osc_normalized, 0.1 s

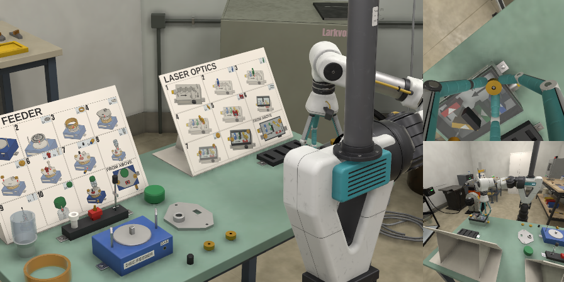R 424 -359 86, -1 0 -100, 89 46 -1, 22, tips 0 -17 198, 17 6 199, -12 11 199. Base. Camera -759 923 946, 72 -55 -42, -61 -79 1

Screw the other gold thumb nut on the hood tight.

[-0.002, 0.004, 0.027, 0.000, 0.000, 0.000, 0.73, 0.000, -0.008, 0.001, 0.011, 0.006, 0.002, 0.000, 0.000, 0.000, 0.000, 0.000, 0.000]
